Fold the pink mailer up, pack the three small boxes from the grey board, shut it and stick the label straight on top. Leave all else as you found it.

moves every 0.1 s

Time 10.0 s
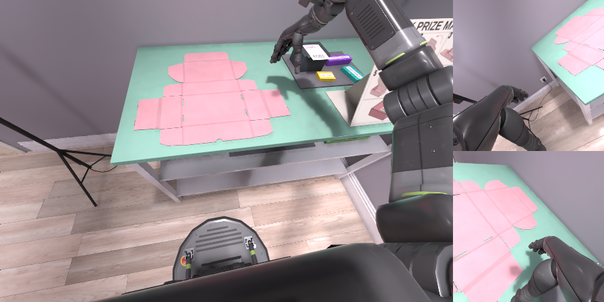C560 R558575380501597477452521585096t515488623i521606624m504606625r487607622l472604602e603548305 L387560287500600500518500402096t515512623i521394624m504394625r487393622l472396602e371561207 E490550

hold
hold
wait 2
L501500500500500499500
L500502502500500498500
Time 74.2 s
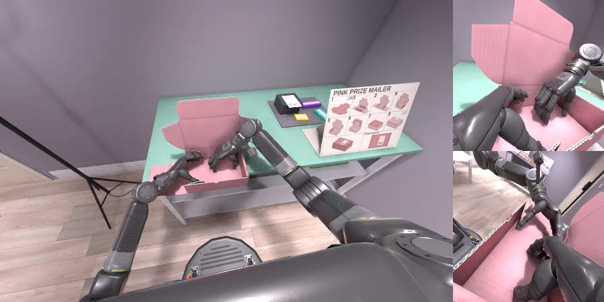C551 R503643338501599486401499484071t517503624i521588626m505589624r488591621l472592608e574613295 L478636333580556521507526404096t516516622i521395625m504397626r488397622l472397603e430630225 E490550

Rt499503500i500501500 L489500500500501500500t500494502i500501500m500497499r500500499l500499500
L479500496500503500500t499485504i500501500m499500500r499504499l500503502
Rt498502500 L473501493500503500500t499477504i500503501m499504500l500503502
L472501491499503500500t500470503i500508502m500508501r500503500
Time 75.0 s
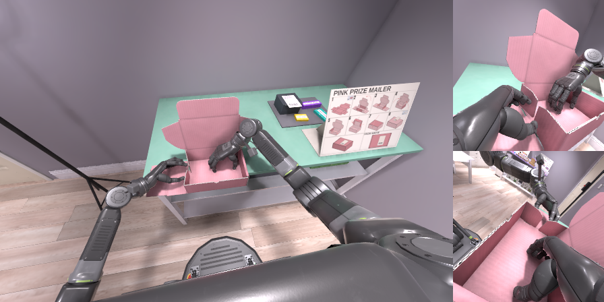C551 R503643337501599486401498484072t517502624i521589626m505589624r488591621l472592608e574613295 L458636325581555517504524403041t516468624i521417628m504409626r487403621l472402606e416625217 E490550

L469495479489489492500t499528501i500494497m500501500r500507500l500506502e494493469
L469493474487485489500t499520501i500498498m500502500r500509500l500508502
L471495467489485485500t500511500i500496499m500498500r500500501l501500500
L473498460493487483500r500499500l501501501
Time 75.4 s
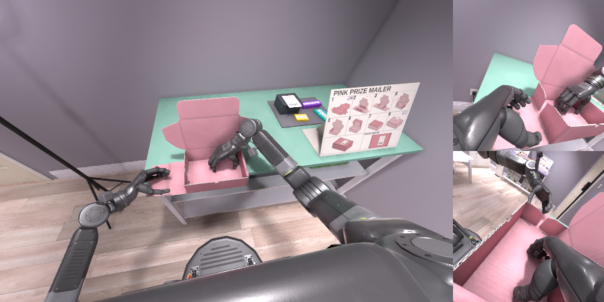C551 R503643337501599486401498484072t517502624i521589626m505589624r488591621l472592608e574613295 L446633314585545525525507403062t515492625i521414626m504414625r488413622l472411609e415621201 E490550

L477502455499489482500i500497500m500497500
L481505453503491481500t500502500i500498500m500498500r500498500l500498500
L484515457507492480500
L486526464509491479500t500502500i500498500m500498500r500498500l499497499
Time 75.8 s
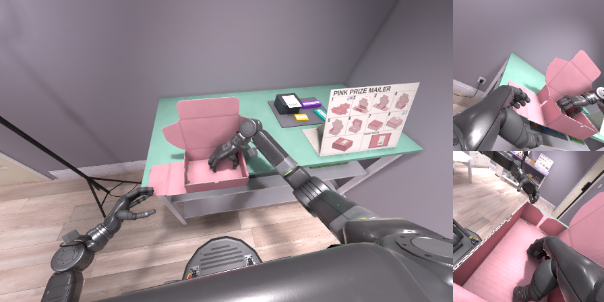C551 R503643338501599486401498484072t516502624i521589626m505589624r488591621l472592608e574613296 L437634295590520539540500408069t515495625i521411625m504411626r487410622l473410609e429618182 E490550

L490540478510490478500e545513502
L495548493511491479500t500502500i500498500m500498500r500498500l499497499e526516518
L500543509509492484500e515517529
L504530521506494489500t500502500i500498500m500498500l500498499e511516532
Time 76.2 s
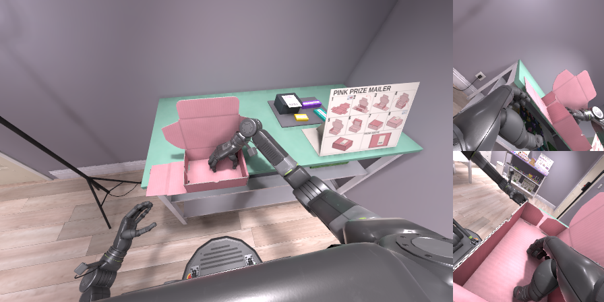C551 R503643338501599486401498484072t517502624i521589626m505589624r488591621l472592608e574613296 L434650290585488551552501415073t515497625i521409626m504409625r487408622l472408608e442624188 E490550

L508515529503497494500i500499500m500499500
L509505531
L506500522
L502499510
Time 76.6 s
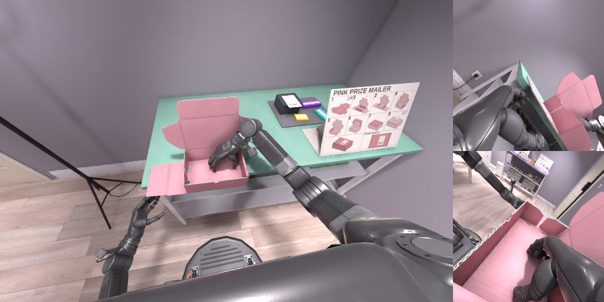C551 R503643338501599486401498484072t517502624i521589626m505589624r488591621l472592608e574613295 L436654301583482553554500416075t515498625i521408626m504408625r487408622l473409609e444628198 E490550

hold
hold
L501500501
L500494501500500503500t500501500
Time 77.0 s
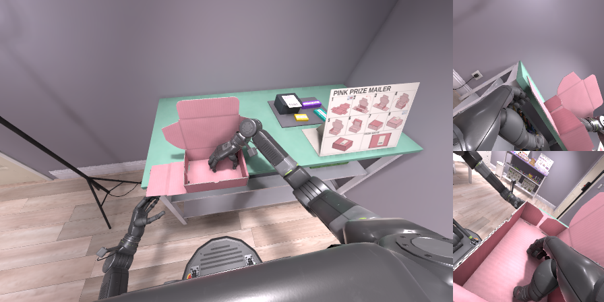C551 R503643338501599486401498484072t517502624i521589626m505589624r488591621l472592608e574613295 L436654301583482553554500416075t515498625i521408626m504408625r487408622l473409609e444628198 E490550

L499480502501500509500t500496500i500502500m500502500
L499469503502500515500t500501500i500499500m500500499l499498499e490492482
L501468504505499521500t500496500i500502500m500502500e483491481
L502473505508499524500t500491500i500505500m500503500r500501500e486493488
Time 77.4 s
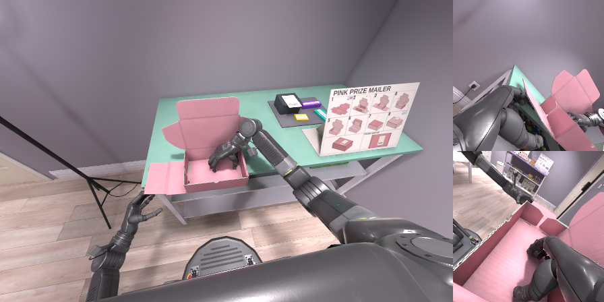C551 R503643338501599486401498484072t517502624i521589626m505589624r488591621l472592608e574613295 L436644302585497553553514416074t515498625i521409626m504409625r487408622l473410609e440625192 E490550

L502478508511500525500t501486500i500508500m500504500
L503481510512502525500t500502500i501499500m500499500
L505482510513503524500m500498500
L506481510513504524500m500498500r500501500l499497499
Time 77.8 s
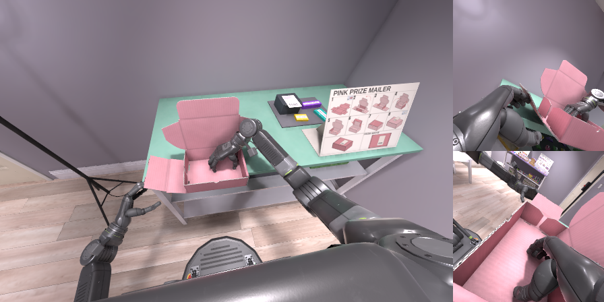C551 R503643338501599486401498484072t517502624i521589626m505589624r488591621l472592608e574613295 L437637305583519553541545421067t515493625i521412626m504410625r487409622l473411609e437625193 E490550

L507481510512506524500t500503499i501496499
L509481510511507523500i500499500m500501500r500501500l499498499
L511481510512508523500t500495500i500503500m500502500
L513481511512509523500t500499500i500501500m500501500r500501500
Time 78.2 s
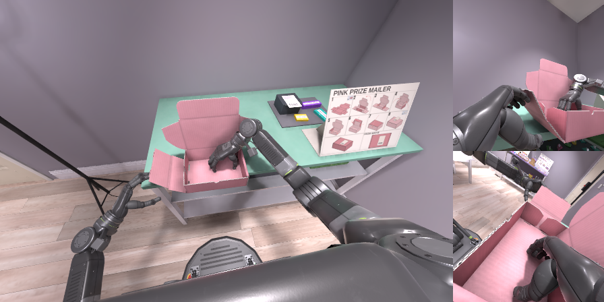C551 R503643338501599486401498484072t517502624i521589626m505589624r488591621l472592608e574613295 L440629308577538551514568428069t515495624i521412625m504411625r487410622l473411609e432626197 E490550

L516481512512511522500
L520481513511512522500r500501500l499497499e476498517
L522482513511512522500m500501500r500501500e475497520
L523485513510513521500l499498499
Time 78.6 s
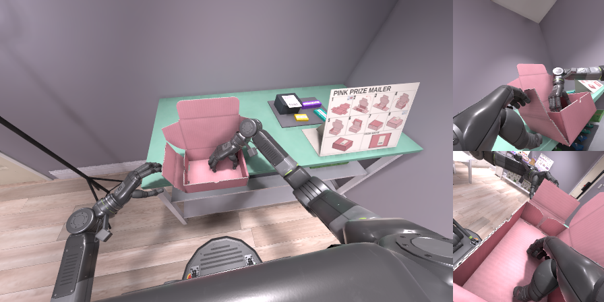C551 R503643338501599486401498484072t517502624i521589626m505589624r488591621l472592608e574613295 L447622313570555546478578441067t515495624i521413625m504411625r488411622l473412609e422625205 E490550

L523488514510514520500
L523490515509515519500t500498500i500501500r500502500l500499500
L522494515506516517500t500493500i500504500m500502500
L521497514503517514500t500488500i500506500m500503500r500502500
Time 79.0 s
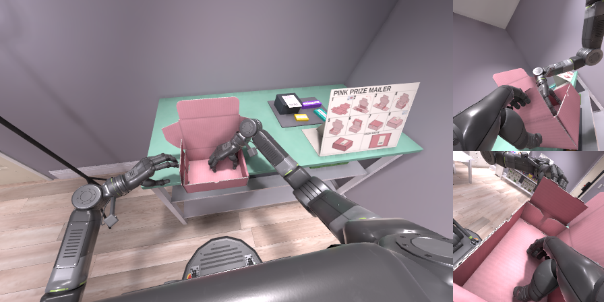C551 R503643338501599486401498484072t517502624i521589626m505589624r488591621l472592608e574613295 L457619318562568539446573459064t515493624i521414625m504412625r488412622l473412609e413623218 E490550

L520500512500517510500t500499500i500499500m500502500l499499499
L519504510498518507500t500504500
L519509508497518506500i501495500l499500500
L518512507497516508500i501495500
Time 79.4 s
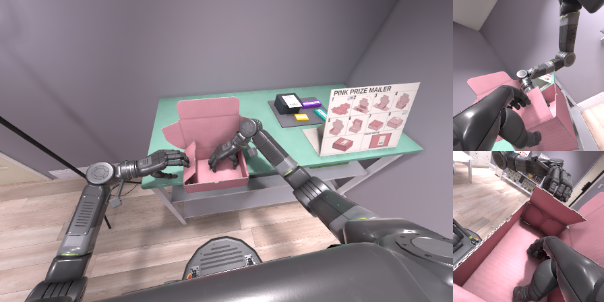C551 R503643337501599486401498484072t517502624i521589626m505588624r488591621l472592608e574613295 L464620321562576522429566475061t515491624i520416625m504414625r488413622l472411609e409621234 E490550

L516513506497514510500i501496500l500501500
L513515506496512513500
L510517504496509515500i500500501
L508518503495507517500t500498500i500502500m500501500r500501500
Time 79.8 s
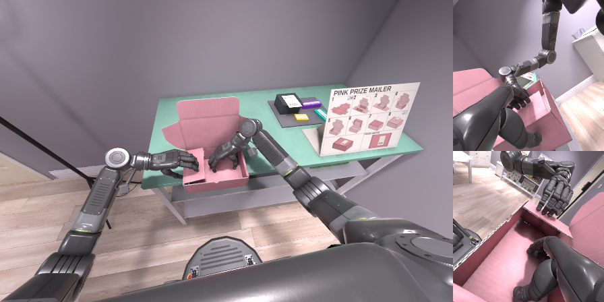C551 R503643337501599486401498484072t517502624i521589626m505589624r488591621l472592608e574613295 L469627322550586508415551486064t515492624i521412625m504415625r488413622l472412609e409617246 E490550

L505520501494505517500t500493500i500505500m500502500
L503517501494504514500t500492500r500506500l500505500
L501509501497502508500t500501500i500501500m500500501r500501500l500501500
Lt500504500i500499500
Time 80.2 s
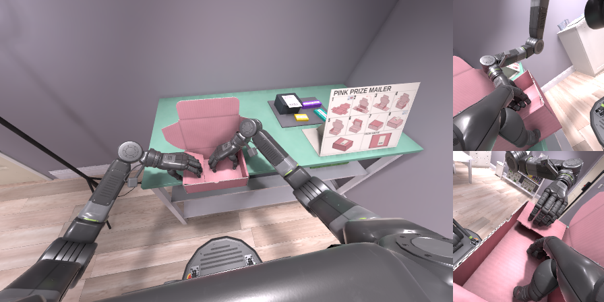C551 R503643337501599486401498484072t517502624i521589626m505589624r488591621l472592608e574613295 L470633321533594499406533488056t515487625i521416625m504415625r488417622l472415609e408614252 E490550

Lt500506500
Lt500502500
L500501501t500498500r500502500l500502500
L501504501498500503500t500495500i500503500m500502500r500505500l500505500
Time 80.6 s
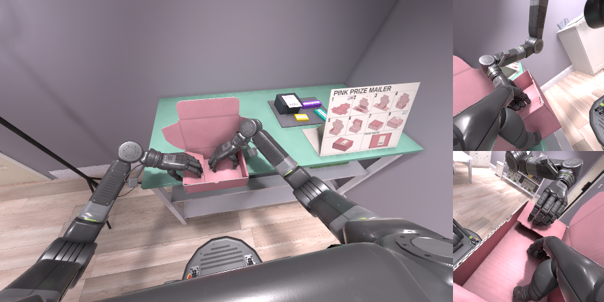C551 R503643337501599486401498484072t517502624i521589626m505589624r488591621l472592608e574613295 L469633321533594499406533488061t515490625i521415625m504414626r488416622l472414609e408615252 E490550

L501507501496500506500t500492499i500504500r500505500
L501508501495501507500i500505500m500503499r500504500l500504500
L501509501495501508500t500494500i500505500m500504500r500501500l500504500
L501509501496501508500t500495500i500505500m500504500r500501500l500504500
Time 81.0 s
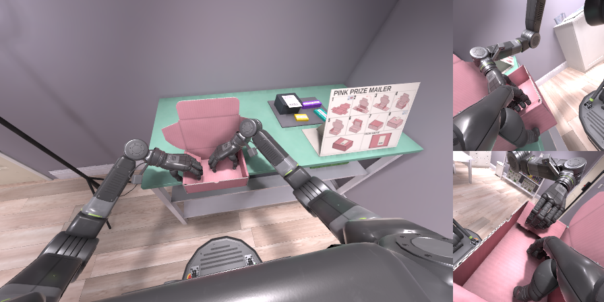C551 R503643337501599486401498484072t517502624i521589626m505589624r488591621l472592608e574613295 L469637321523597493403522487049t515483624i521420625m504418625r488420622l472420609e408613255 E490550

L501508501496501507500m500504500r500501500l500504500
L501508501495501505500t500495500i500504500m500504500l500503500
L500507501495500504500t501495500i500504500r500501500l500503500
L500506501496500503500t501494500i500505500m500503500
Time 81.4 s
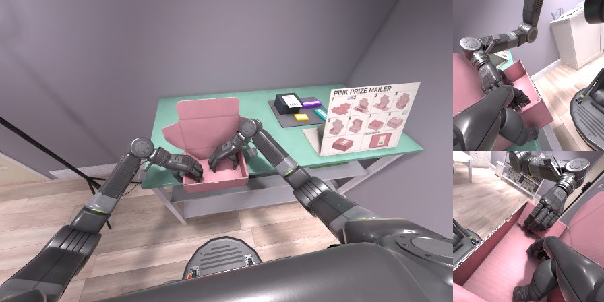C551 R503643337501599486401498484072t517502624i521589626m505589624r488591621l472592608e574613295 L469639320516598486402514487042t515480624i521424625m504422625r488421622l472424609e409612258 E490550

L500505500496501503500t501493499i500506500m500504500r500501500l500503500
L499504500496501502500t500492498i500506499m500504499r500501500l500503500
L499503501497500501500t500490498i500506499m500505499r500502500l500503500
L499501501497500500500t501490498i500506499l500503500
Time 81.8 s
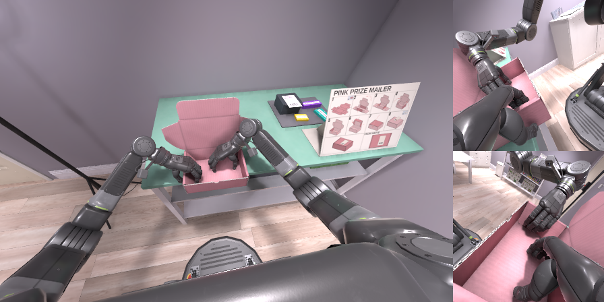C551 R503643337501599486401498484072t517502624i521589626m505589624r488591621l472592608e574613295 L468641320513597482401511487033t515475623i521428625m504427624r488422622l472428609e409611260 E490550

L499499501497500499500t501490499i500506500m500504500r500502500
L499499501497499498500t501489498i500507499r500502500l500502500
L498498500t501488498i500507499m500504500r500502499l500502500
L498497500498500498500t502486497i500508498m500505499r500503499l500503500
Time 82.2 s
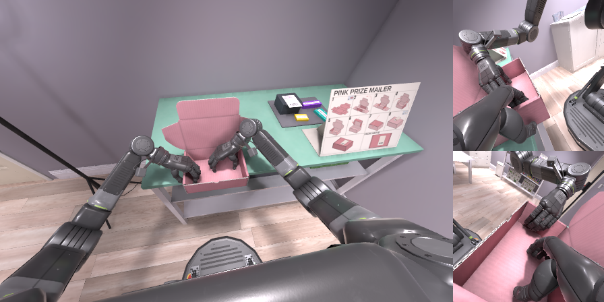C551 R503643337501599486401498484072t517502624i521589626m505589624r488591621l472592608e574613295 L467640319515597479402512486025t514471623i521431625m504430625r488425621l472430609e409611260 E490550

L497496501498500497500t503486496i500509498m500505499l500503500
L496495501497500496500t503486496i500510498m500506499l500503500
L495495501498500496500t503485496i499511498r500502500l500503500
L497496501499500497500t503485495i499512497m501507498l500501500
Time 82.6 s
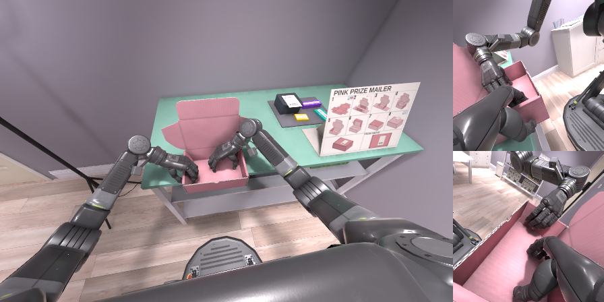C551 R503643337501599486401498484072t517502624i521589626m505589624r488591621l472592608e574613295 L466639319520595476403517486021t515468623i521432625m504431625r488427621l472432609e409611260 E490550

Lt503484495i499514496m501508497
L498497502t503483494i500515496m501509497r500502500l501502500
Lt503482494
L498497501500500500500t503481493i500516495m500509497r500502500
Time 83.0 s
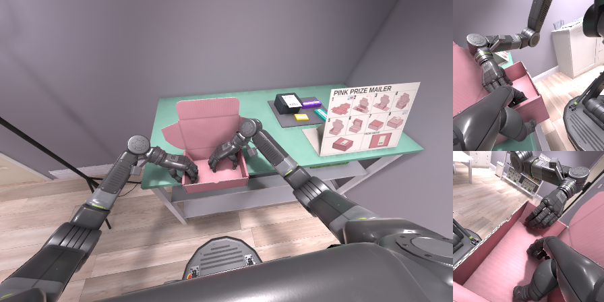C551 R503643337501599486401498484072t517502624i521589626m505589624r488591621l472592608e574613295 L466639319521595475403518486020t515467623i521433626m504432625r488429621l472433609e409611259 E490550

Lt503479493i499517495m500510497r500502500
Lt504478492r500502500
L498496501t504477491i499518494r500502500l500502500
Lt504476490i500518494m500510497r500502500l500502500
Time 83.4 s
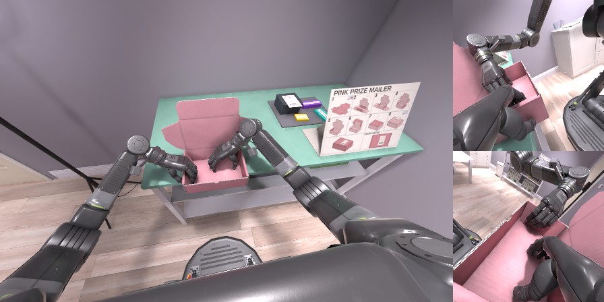C551 R503643337501599486401498484072t517502624i521589626m505589624r488591621l472592608e574613295 L465639319521595475403518486015t514465623i520435625m504435625r488432621l472434609e409611259 E490550

hold
L500495502t505476490i500517494m500509497r500502500l500502500
hold
hold
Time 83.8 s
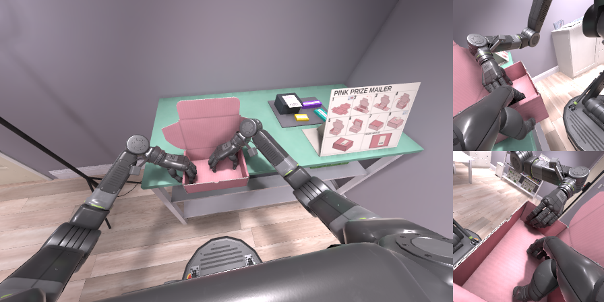C551 R503643337500599486401498484072t517502624i521589626m505588624r488591621l472592608e574613295 L465639319521595475403517486009t514464623i521439624m504439624r488434621l472436609e409611259 E490550

Lt505475490i499515495m501507498r500502500l500502500
hold
Lt505475489i499514495r500502500
Lt505475489m500505499r500502500l500502500
